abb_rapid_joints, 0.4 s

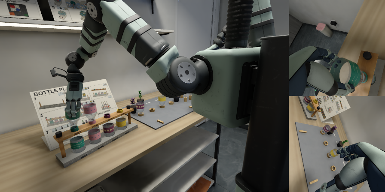R joints 170 -9 -46 121 -69 -34 -42, 388 -235 1133, 1 0 -100, 64 76 1, 81, tips 13 -10 103, 18 89 104, 3 90 105, -11 90 102. L joints 155 32 -12 96 67 -47 100, 343 516 1011, 27 9 -96, 96 -12 26, 49, tips 13 -7 105, 20 -68 105, 5 -68 105, -8 -31 53. Torso joints 711. Base. Camera -284 471 1218, 88 -38 -28, -41 -91 -5
T_ROB_R: MoveAbsJ [169.7,-8.6,-45.6,121.1,-68.7,-33.9,-41.8], vmax, fine, tool0;
T_ROB_R: g_MoveTo 80.6;
T_ROB_R: Set_thumb [12.5,-10.4,103.3];
T_ROB_R: Set_index [17.7,89.0,104.3];
T_ROB_R: Set_middle [3.3,89.6,105.3];
T_ROB_R: Set_ring [-10.5,89.9,102.2];
T_ROB_L: MoveAbsJ [155.5,32.2,-11.7,95.9,67.2,-47.3,100.0], vmax, fine, tool0;
T_ROB_L: g_MoveTo 48.9;
T_ROB_L: Set_thumb [12.8,-6.6,104.7];
T_ROB_L: Set_index [19.9,-68.4,105.3];
T_ROB_L: Set_middle [5.3,-67.7,105.3];
T_ROB_L: Set_ring [-8.0,-30.6,52.8];
Set_torso [710.9];
Set_base [0.0,0.0,0.0];

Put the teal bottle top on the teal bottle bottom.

T_ROB_L: MoveAbsJ [155.5,32.6,-11.8,96.3,67.0,-47.2,100.0], vmax, fine, tool0;
T_ROB_L: g_MoveTo 34.2;
T_ROB_L: Set_thumb [13.5,-21.3,103.6];
T_ROB_L: Set_index [18.9,-61.5,105.0];
T_ROB_L: Set_middle [5.4,-62.0,104.4];
T_ROB_L: Set_ring [-8.1,-31.1,52.5];
Set_base [0.0,0.1,0.0];
